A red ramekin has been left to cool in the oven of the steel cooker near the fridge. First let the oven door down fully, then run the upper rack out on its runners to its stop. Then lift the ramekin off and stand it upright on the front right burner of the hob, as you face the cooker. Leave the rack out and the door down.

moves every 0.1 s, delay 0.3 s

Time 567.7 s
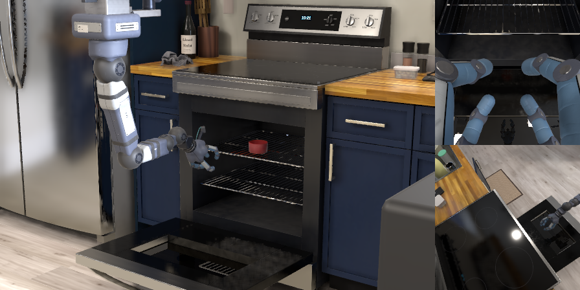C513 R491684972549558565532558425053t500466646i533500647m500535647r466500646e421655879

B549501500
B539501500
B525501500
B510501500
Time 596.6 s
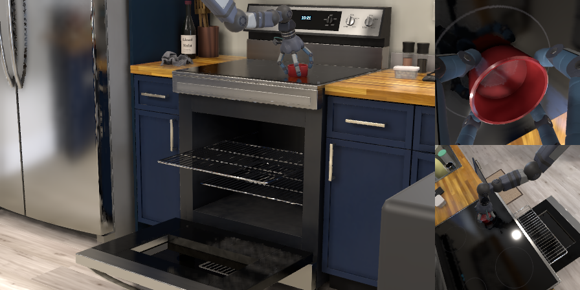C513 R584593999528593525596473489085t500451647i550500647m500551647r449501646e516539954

R490481490509500489500t500489500i511500500m500511500r489500500
R481483484511500488500t500491500i510500500m500509500r491499500
R475486477511500487500
R469488474510500488500
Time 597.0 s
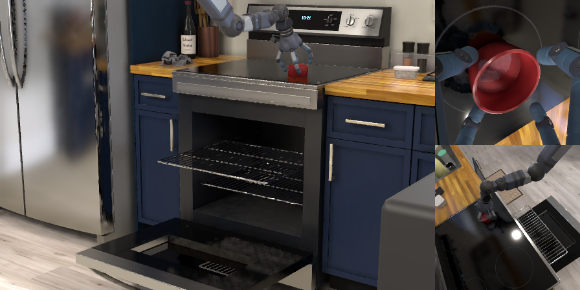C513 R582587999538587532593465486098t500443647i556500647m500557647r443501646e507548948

R470487475509500489500r499500500
R476490478507500491500
R483494484505500494500
R492497493503500497500
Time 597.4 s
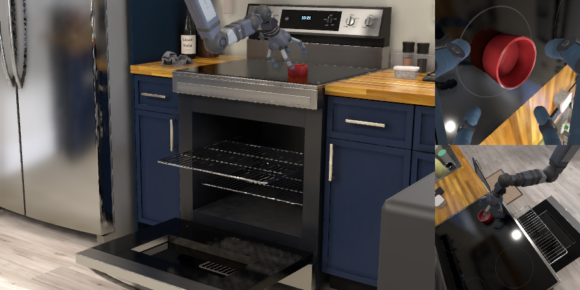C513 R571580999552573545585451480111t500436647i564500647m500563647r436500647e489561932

R498499498
hold
hold
hold
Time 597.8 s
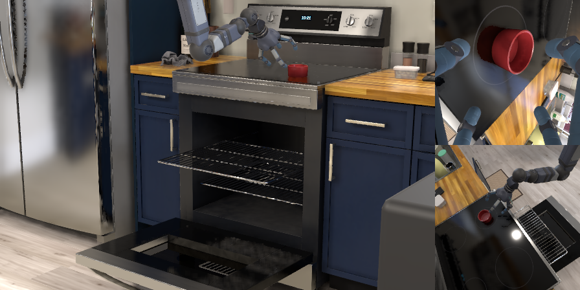C513 R565577997557566549581446476112t500436647i564500647m500563647r436500647e483564926

hold
hold
hold
hold
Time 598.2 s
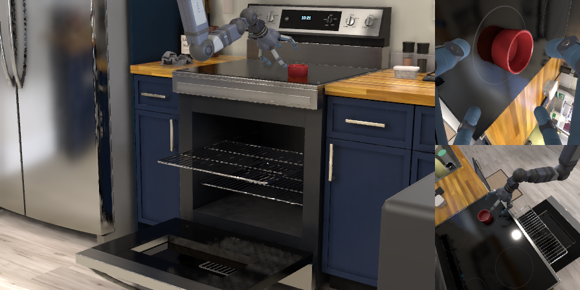C513 R565577997557566549581447476112t500436647i564500647m500563647r436500647e483564926

hold
hold
hold
hold
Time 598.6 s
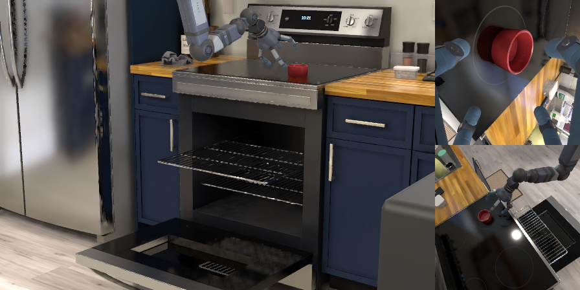C513 R565577997557566549581447476112t500436647i564500647m500563647r436500647e483564926

done
